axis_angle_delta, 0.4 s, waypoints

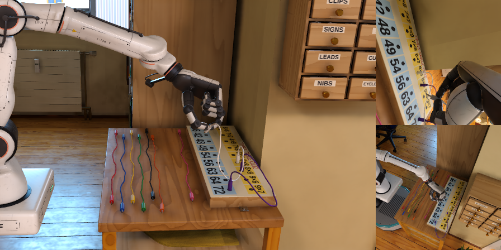R 683 11 947, 22 -57 -79, 94 35 0, 0, tips 24 54 154, 26 78 157, 9 64 89, -15 61 79, -31 59 72. Base. Camera 454 -1249 1438, 12 93 -35, 99 -11 5

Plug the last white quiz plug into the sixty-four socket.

position: 4.4 -8.2 -1.3; rotation: -0.93 -0.35 -0.04 7.5; thumb: 0.2 1.3 -0.6; index: 0.2 -1.2 -0.7; middle: 0.0 0.0 0.0; ring: 0.0 0.0 -0.1; little: 0.1 0.0 0.1
